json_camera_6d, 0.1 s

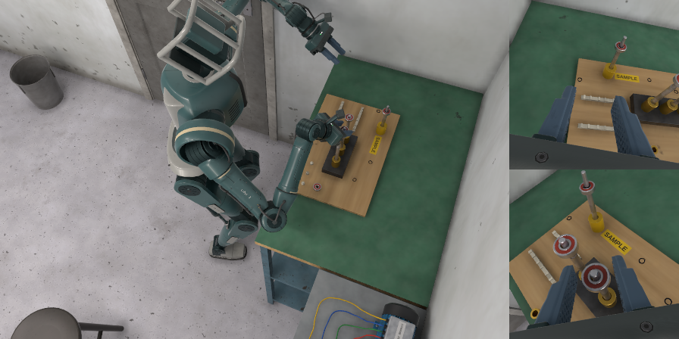R 306 -140 1670, 67 -8 73, 56 71 -43, 39. L 298 -402 1738, 75 59 29, -46 79 -40, 39. Base. Camera 1601, -6 -49 -87
{"right": {"position": [0.306, -0.140, 1.670], "rotation": [0.487, -0.696, -0.527, 0.555, 0.713, -0.428], "gripper": 0.039}, "left": {"position": [0.298, -0.402, 1.738], "rotation": [0.471, -0.166, -0.866, -0.465, 0.788, -0.404], "gripper": 0.039}, "base": [0.000, 0.000, 0.000]}

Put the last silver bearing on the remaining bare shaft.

{"right": {"position": [0.305, -0.140, 1.669], "rotation": [0.488, -0.697, -0.526, 0.555, 0.713, -0.429], "gripper": 0.044}, "left": {"position": [0.298, -0.402, 1.738], "rotation": [0.471, -0.166, -0.866, -0.465, 0.788, -0.404], "gripper": 0.039}, "base": [0.000, 0.000, 0.000]}
